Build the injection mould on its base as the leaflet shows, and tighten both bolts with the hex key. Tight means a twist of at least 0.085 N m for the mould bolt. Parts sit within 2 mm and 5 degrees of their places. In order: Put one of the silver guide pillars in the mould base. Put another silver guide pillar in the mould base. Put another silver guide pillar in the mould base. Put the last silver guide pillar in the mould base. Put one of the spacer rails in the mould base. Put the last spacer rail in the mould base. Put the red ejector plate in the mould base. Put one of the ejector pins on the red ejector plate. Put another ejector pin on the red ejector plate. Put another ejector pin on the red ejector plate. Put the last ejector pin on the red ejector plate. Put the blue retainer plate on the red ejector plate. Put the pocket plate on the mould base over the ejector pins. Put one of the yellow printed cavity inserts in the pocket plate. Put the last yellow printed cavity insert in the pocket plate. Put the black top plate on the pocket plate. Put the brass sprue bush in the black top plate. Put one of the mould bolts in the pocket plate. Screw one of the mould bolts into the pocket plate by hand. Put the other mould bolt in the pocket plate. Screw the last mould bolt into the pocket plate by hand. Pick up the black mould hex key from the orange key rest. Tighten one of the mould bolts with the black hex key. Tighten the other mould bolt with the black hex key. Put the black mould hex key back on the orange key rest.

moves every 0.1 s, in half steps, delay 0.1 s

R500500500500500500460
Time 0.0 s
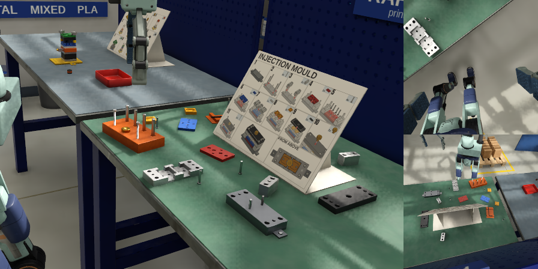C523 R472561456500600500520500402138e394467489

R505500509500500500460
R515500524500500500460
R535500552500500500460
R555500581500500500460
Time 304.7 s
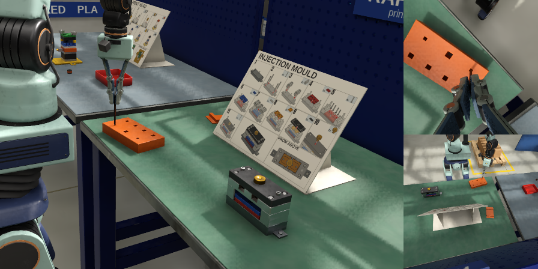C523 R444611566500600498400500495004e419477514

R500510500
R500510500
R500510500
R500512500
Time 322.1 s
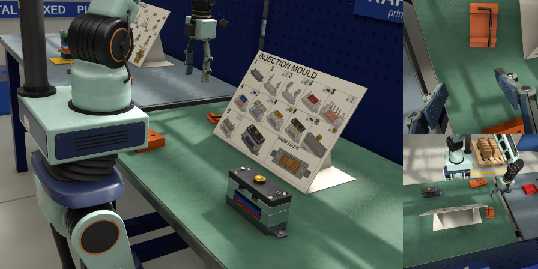C523 R504600613500600500558500418083e475486543

hold
hold
hold
hold
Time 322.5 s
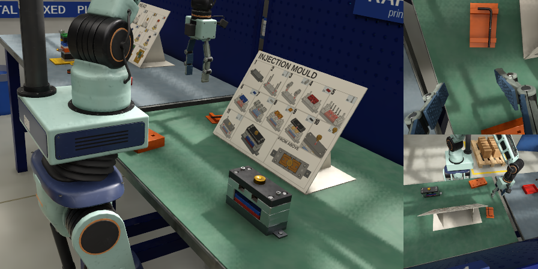C523 R504600613500600500558500418083e475486543

done
